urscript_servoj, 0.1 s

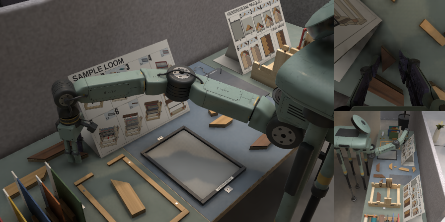R joints -18 100 -92 51 -81 94 -147, 709 469 850, 0 0 -100, -59 81 0, 41. Torso joints 587. Base. Camera -103 809 1677, 58 -54 -62, -68 -73 0
servoj([-0.3173, 1.7391, -1.6131, 0.8981, -1.4134, 1.6421, -2.5582])
rq_move(169)
set_torso([0.587])
set_base([0.000, 0.000, 0.0000])

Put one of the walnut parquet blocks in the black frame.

rq_move(222)
